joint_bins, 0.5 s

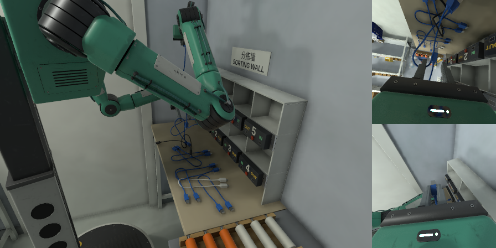R joints 52 18 -40 121 52 -72 12, 558 59 562, 44 79 -42, 87 -49 0, 15. L joints 20 4 -13 85 64 -99 99, 544 33 195, -21 -78 -59, 96 -26 0, 38. Torso joints 861. Base. Camera 0 -775 605, 51 75 -42, 83 -56 1

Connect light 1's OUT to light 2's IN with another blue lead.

128 128 128 127 128 128 128 0 109 125 122 154 93 156 152 89 128 128 128 128
